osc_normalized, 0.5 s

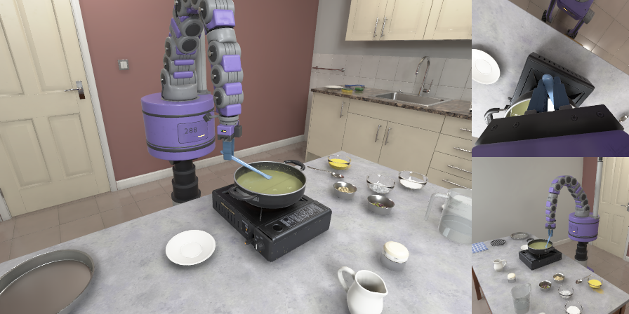R 457 5 209, 0 0 -100, -63 77 0, 16. Base. Camera 1213 -454 583, -77 50 -40, 54 84 0

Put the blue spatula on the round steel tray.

[0.002, -0.087, 0.393, -0.010, 0.005, 0.002, 1.00, 0.000, 0.000, 0.000]
